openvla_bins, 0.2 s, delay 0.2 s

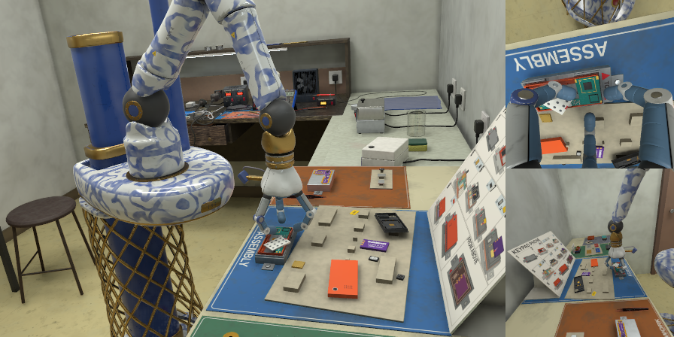R 69 133 964, 8 94 32, 83 -24 51, 44, tips 0 -30 133, 26 15 133, -26 15 133. Base. Camera 474, -10 -94 -32

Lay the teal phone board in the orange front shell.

126 127 129 128 128 127 30 128 130 127 126 127 127 130 127 127 128 128 128
